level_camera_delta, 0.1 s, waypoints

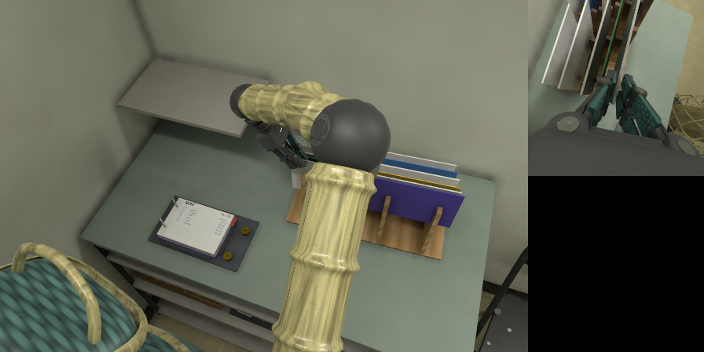R -10 938 733, 49 85 -18, -34 0 -94, 12. Base. Camera 1213, -9 80 59, 99 11 0

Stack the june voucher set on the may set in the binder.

R501500500501500501488 B500500500
